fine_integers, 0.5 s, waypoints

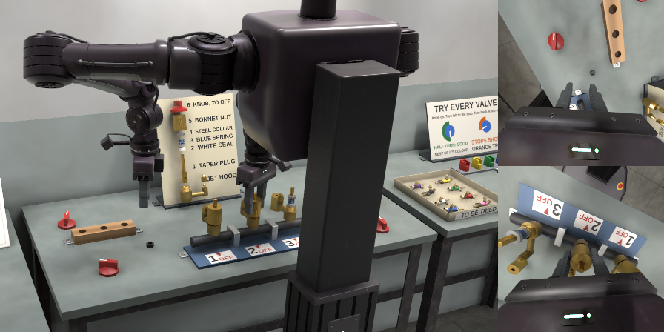R 263 4 108, 0 0 -100, -46 89 0, 38. L 301 284 155, 0 0 -100, 93 -38 0, 32. Base. Camera -1121 742 896, 82 -42 -40, -43 -90 6
26309,389,10788,-7391,30523,-26,3831,30129,28437,15546,26065,17523,-38,3204,0,0,0

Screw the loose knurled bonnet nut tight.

26264,336,10879,-7258,30566,-29,4777,30119,28348,15574,26070,17526,-27,3204,-68,-61,-1
